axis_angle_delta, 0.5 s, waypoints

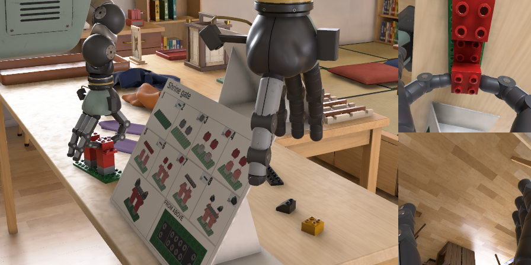R 202 -504 1115, 1 -1 -100, 82 58 0, 126, tips 0 -75 145, 23 74 147, 0 74 147, -23 74 147. L 278 269 855, -1 -1 -100, 98 17 -1, 29, tips 0 25 128, 23 -79 145, 0 -22 130, -23 -88 140. Base. Camera -175 -981 1336, 47 82 -32, 87 -50 -1

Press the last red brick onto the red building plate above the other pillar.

right position: 0.0 0.0 0.0
left position: 0.0 0.1 0.1; rotation: -0.04 -1.00 -0.06 0.5; gripper: 4.6; thumb: 0.0 0.7 0.1; index: 0.0 -1.5 -0.9; middle: 0.0 -0.8 0.1; ring: 0.0 -0.8 -0.6
base: 0.0 0.0 0.0
